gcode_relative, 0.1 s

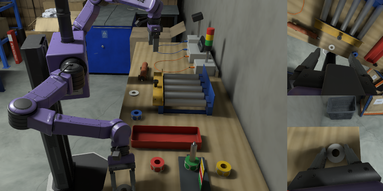R 227 -673 881, -2 -61 -79, -100 3 0, 57. L 489 3 1151, 0 0 -100, 0 -100 0, 94. Base. Camera 180 -1274 1649, 17 83 -53, 98 -20 0

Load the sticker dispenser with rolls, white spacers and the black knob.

T1 G91 G1 X23.1 Y5.6 Z16.0 A0.0 B0.0 C0.0 S47.0
